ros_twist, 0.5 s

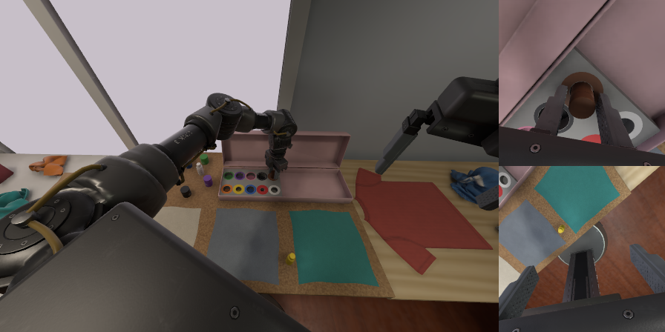R 371 -109 1280, 0 0 -100, 0 -100 0, 110. L 630 200 848, 0 0 -100, -52 -86 0, 36. Base. Head 30 47. Camera 119 40 1463, 59 34 -73, 50 -87 0

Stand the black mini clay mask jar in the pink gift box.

right_twist: {linear: {x: 0.000, y: 0.000, z: 0.000}, angular: {x: 0.00, y: 0.00, z: 0.00}}
right_gripper: {position: 0.110}
left_twist: {linear: {x: 0.000, y: 0.000, z: 0.045}, angular: {x: 0.00, y: 0.00, z: 0.00}}
left_gripper: {position: 0.034}
cmd_vel: {linear: {x: 0.000, y: 0.000}, angular: {z: 0.000}}
head: {pan: 0.00, tilt: 0.00}
